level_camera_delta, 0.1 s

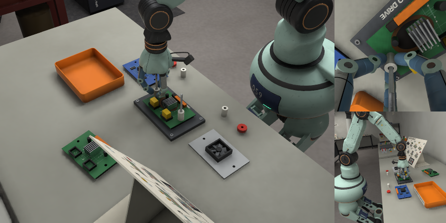R -34 684 783, -1 100 0, -56 -1 -83, 14, tips 0 -14 146, 13 8 147, -13 8 147. Base. Camera 732, 0 70 71, 100 0 0

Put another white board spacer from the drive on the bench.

R500495500500500500486t500506497i491495495m507496496
